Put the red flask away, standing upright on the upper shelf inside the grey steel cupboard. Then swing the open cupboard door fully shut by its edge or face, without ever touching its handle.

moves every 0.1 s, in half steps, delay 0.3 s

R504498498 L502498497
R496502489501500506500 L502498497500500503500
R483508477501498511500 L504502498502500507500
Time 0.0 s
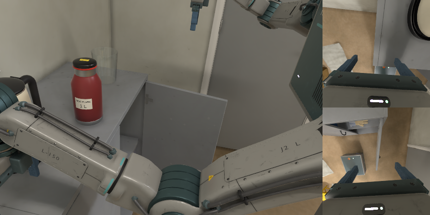C531 R541557519500600500518500598110e624538525 L435610337500600500518500598110e519586321

R462520458503496520500 L508504496503500512500
R439530438504494531500 L514508495504500518500
R421538422503494538500 L522510494504500524500
R413540413504494541500 L530510493505500526500
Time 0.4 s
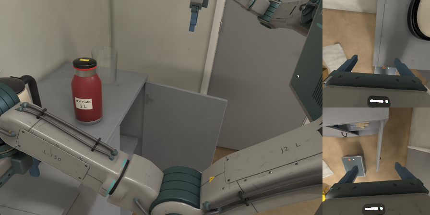C531 R538558517495600501517500598110e624540525 L436611337497600501518500598110e521588320

R410540408503494542500 L543508490505500526500
R409540405503494542500 L551504489504500524500
R409540405503494542500 L558502487503500522500
R410540403503494542500 L564498486504500521500
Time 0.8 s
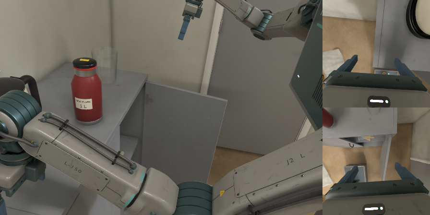C531 R526565506477597502514501599110e619550522 L439612336485599503518500598110e527595319

R410538403503494542500 L568498484503500520500
R412536404503496542500 L571498484504500518500
R413534403503496542500 L568498484502500517500
R413534403503496542500 L564496486503500515500
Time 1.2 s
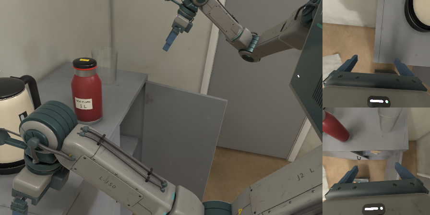C531 R509573489452587502510503599110e606578508 L450613334471595505518500598110e542607316

R415534401502498540500 L557496488503502512500
R415534401502498540500 L551496489503502512500
R415534401503500538500 L540496491
R417534401503500538500 L530496490502500507500
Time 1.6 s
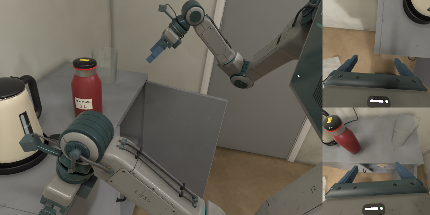C531 R494579473432574502507503600110e596600485 L460612332462592507519501598110e554613314

R417534401505500536500 L519496495
R420532401506502538500
R422532402506502535500
R425530404506504535500
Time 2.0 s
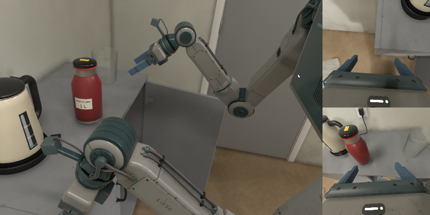C531 R481584459420560503506503600110e592612461 L465612331458590508519500598110e560616313

R435526417505504529500 L504498498
R450518434504502524500
R469512456503502515500
hold
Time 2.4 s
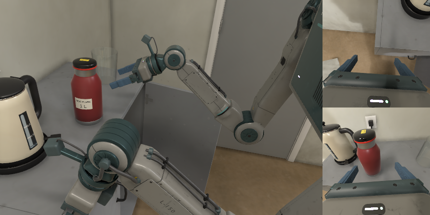C531 R467590442409541506507501600110e590619422 L466612330458590508519500598110e561616313

L502496501
hold
hold
hold
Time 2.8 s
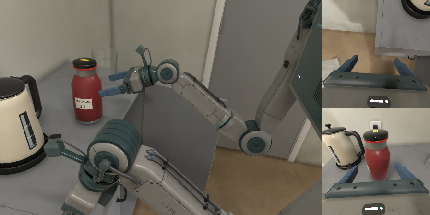C531 R462592436407535508508500600110e590618413 L467612330458590508519500598110e561616312

hold
R503496500
R504494501 L504494501
hold
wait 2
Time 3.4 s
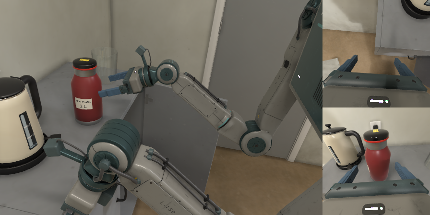C531 R462592436406535508508500600110e590618413 L466612330458590508519500598110e561616312

R499498502
R490500510
R478504519500498503500
R460510519
R445518516
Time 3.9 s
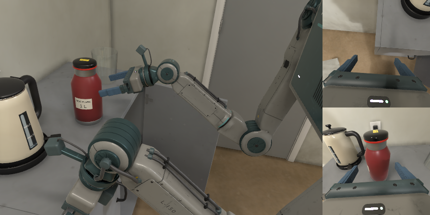C531 R462592436406535508508500600110e590618414 L467612330458590508519500598110e561616312

R437520510
R440520506
R445518503
R450516502
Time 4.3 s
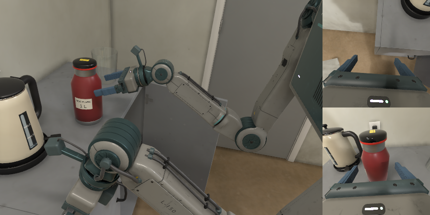C531 R455594439406533507507500600110e585617419 L467612330458590508519500598110e561616312

R455512503
R462512503
R475506503
R489504501
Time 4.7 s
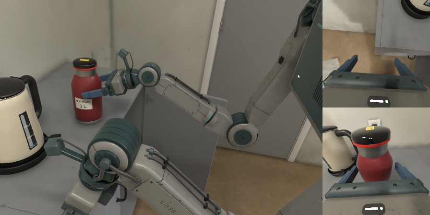C531 R447597440406534507507500600110e580615420 L467612330458590508519500598110e561616312

hold
hold
hold
R503496500500500500460
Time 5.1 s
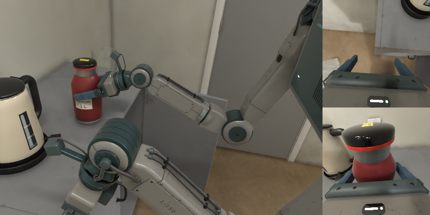C531 R441599440406534507507500600110e576614421 L467612330458590508519500598110e561616312

R502496501500500500460
R502496501500500500460
R503496500500500500460
R503498500500500500490
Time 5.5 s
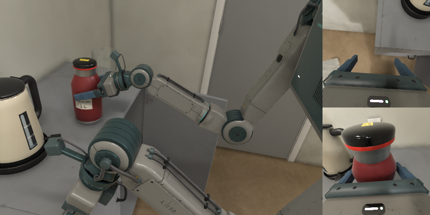C531 R441599440406534507507500600109e576614421 L467612330458590508519500598110e561616312

R503498500500500500490
R503488500500500500490
R507470500
R521454511500504500500
R542440530500512500500
R567448557500520500500
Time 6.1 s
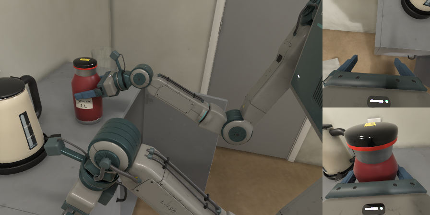C531 R441599441406534507507500600100e576614421 L467612330458590508519500598110e561616312

R586464579499528502500
R596480594500532503500
R603490602500536503500
R605494603502536501500
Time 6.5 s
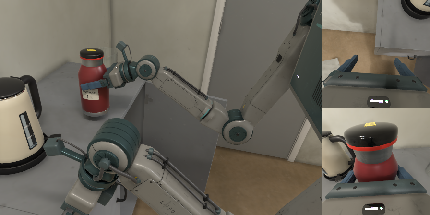C531 R450591448408535515516500599100e579615424 L467612330458590508519500598110e561616312

R605494603500536500500
R606494602500536500500
R607494603500538500500
R607496603502538501500
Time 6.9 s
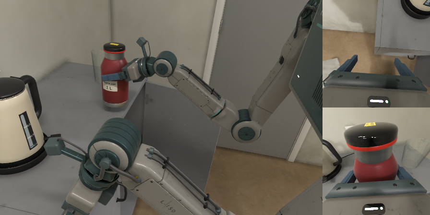C531 R467591465412535533535500594100e591619433 L467612330458590508519500598110e561616312

R609496604502538501500
R606494602502536501500
R602494597502534501500
R589494581500530500500
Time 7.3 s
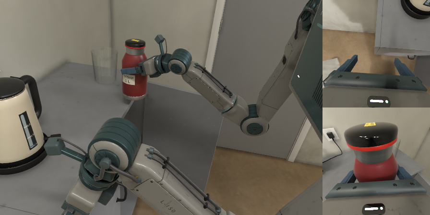C531 R484591482421535551554500584100e604619447 L467612330458590508519500598110e561616312

R571494565500524500500
R548494542500516500500
R527494521502510501500
R512494507
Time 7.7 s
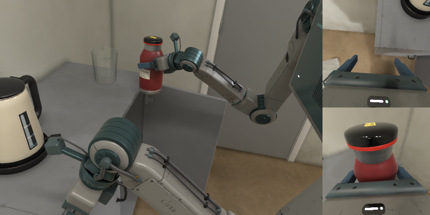C531 R499591496431535563568500574100e616616462 L467612331458590508519500598110e561616312

hold
hold
hold
hold
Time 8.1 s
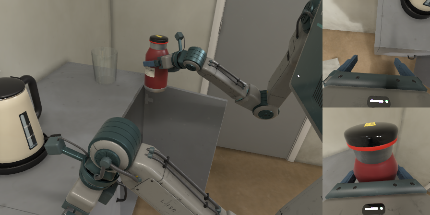C531 R502590499433534566571500571100e618614465 L467612330458590508519500598110e561616312

hold
R504494495
hold
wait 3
R502496497 L502500497
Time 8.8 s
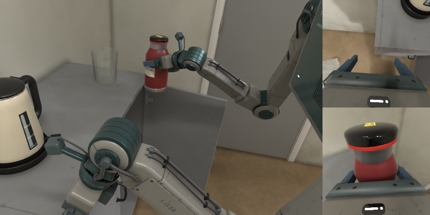C531 R502590499434534566571500571100e618614465 L467612330458590508519500598110e561616312

R502504497e495512496 L502508497e499510502
R502518497e496526499 L502522497e499524502
R502534497e496542499 L501538498e498540503
R502546497e497552498 L501550498e500550503
R502558497e502556494 L501562498e504556501
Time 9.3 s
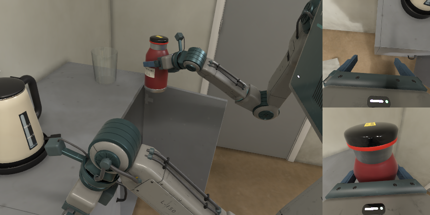C531 R502591499434534566571500571100e618615465 L467613330458590508519500598110e561617312

R502560497e502556494 L502562497e506556499
R504556498e501556496 L502560497e504556501
R502550497e498556499 L502554497e502554501
R502546497e496554499 L502550497e499554502
